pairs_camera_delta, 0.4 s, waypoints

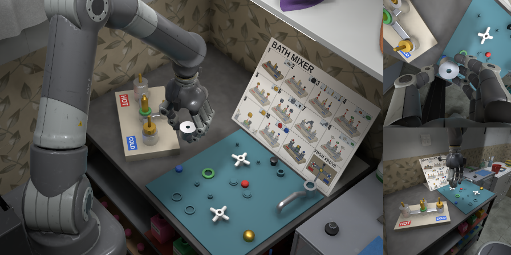R -15 -1 1659, 0 70 71, 91 29 -28, 42, tips 0 -30 175, 30 24 176, 0 35 178, -30 24 177. Base. Camera 1343, 0 -71 -71

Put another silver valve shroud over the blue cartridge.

position x=-83 y=-56 z=+39 rotation rx=-0.5 ry=+17.8 rz=+18.4 grip=-15 thumb thumb_x=+0 thumb_y=+8 thumb_z=-2 index index_x=+0 index_y=+0 index_z=+0 middle middle_x=+0 middle_y=-13 middle_z=-3 ring ring_x=+0 ring_y=+0 ring_z=+0 | base forward=+0 left=+0 turn_left=+0.0
